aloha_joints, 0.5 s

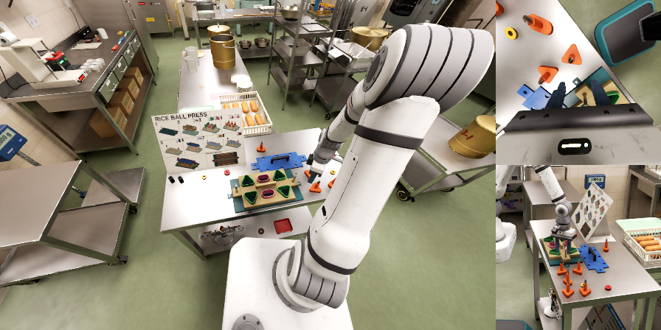R joints 16 23 128 1 30 -84, 449 -113 109, 0 0 -100, -92 38 0, 49. Torso joints 560. Camera -1 154 735, 62 3 -78, 5 -100 0
[0.284, 0.395, 2.228, 0.009, 0.518, -1.470, 0.45, 0.560]

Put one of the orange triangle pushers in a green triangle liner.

[0.387, 0.412, 2.197, -0.003, 0.530, -1.425, 0.45, 0.560]
